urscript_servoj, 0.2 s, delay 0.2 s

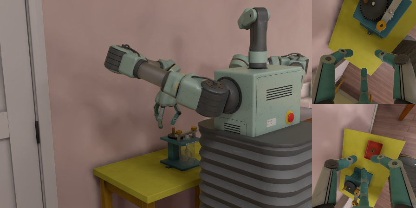R joints 102 68 -94 130 -139 107 48, 453 -341 248, 39 -12 -91, -86 30 -40, 39, tips 0 -28 147, 24 13 146, -24 14 146. L joints 112 25 -107 118 -115 84 -51, 463 62 239, 25 -6 -97, -49 -87 -7, 60, tips 0 38 146, 33 -19 146, -33 -19 147. Torso joints 393. Base. Camera -829 1146 661, 76 -62 -20, -63 -77 -3
servoj([1.7827, 1.1868, -1.6429, 2.2760, -2.4327, 1.8595, 0.8292]) # right
rq_move(184) # right
set_thumb([0.000, -0.028, 0.147]) # right
set_index([0.024, 0.013, 0.146]) # right
set_middle([-0.024, 0.014, 0.146]) # right
servoj([1.9524, 0.4392, -1.8721, 2.0658, -2.0156, 1.4669, -0.8944]) # left
rq_move(148) # left
set_thumb([0.000, 0.038, 0.146]) # left
set_index([0.033, -0.019, 0.146]) # left
set_middle([-0.033, -0.019, 0.147]) # left
set_torso([0.393])
set_base([0.000, 0.000, 0.0000])

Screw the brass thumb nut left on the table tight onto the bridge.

servoj([1.7811, 1.1885, -1.6435, 2.2724, -2.4321, 1.8566, 0.8264]) # right
set_index([0.024, 0.014, 0.146]) # right
set_middle([-0.023, 0.014, 0.146]) # right
servoj([1.9983, 0.6298, -1.9145, 2.2800, -2.1965, 1.4426, -0.7914]) # left
rq_move(147) # left
set_middle([-0.033, -0.019, 0.146]) # left
set_base([0.000, 0.000, 0.0001])
